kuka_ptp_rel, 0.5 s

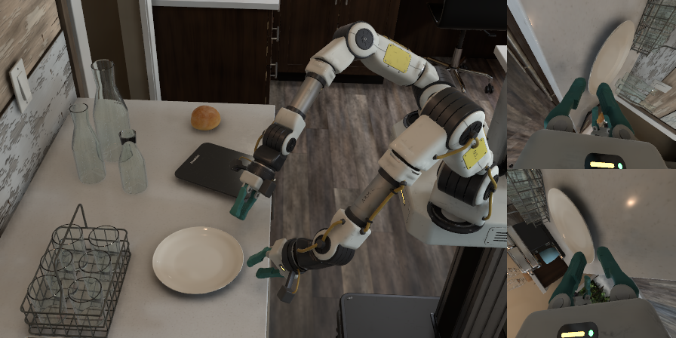R joints 0 53 43 88 -40 5 -90, 554 183 56, 45 64 -63, -36 -52 -78, 17. L joints 51 29 16 116 -98 -34 -39, 502 348 56, 73 -27 -63, 59 -21 78, 17. Torso joints 648. Camera 484 1162 964, 3 -78 -62, -100 -5 1

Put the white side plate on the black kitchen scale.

R: PTP_REL {A1 -6.32, A2 7.99, A3 -2.43, A4 -11.10, A5 -0.90, A6 1.79, A7 -0.26}
L: PTP_REL {A1 -3.32, A2 7.36, A3 1.19, A4 -5.57, A5 3.79, A6 4.01, A7 -3.10}
